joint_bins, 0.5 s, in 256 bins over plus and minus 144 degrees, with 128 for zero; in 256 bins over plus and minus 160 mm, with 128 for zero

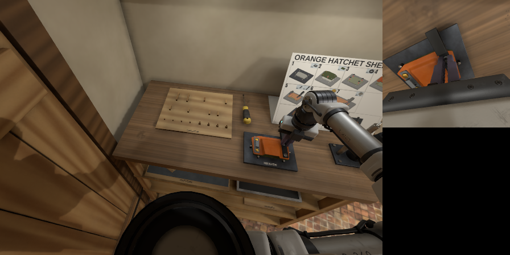R joints 98 93 -100 97 -88 79 25, 579 -409 48, 1 0 -100, -45 -89 0, 7. Torso joints 643. Base. Camera 244 -6 627, 61 -5 -79, -9 -100 0

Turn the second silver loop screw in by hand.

128 128 128 128 128 128 128 52 128 128 128 128
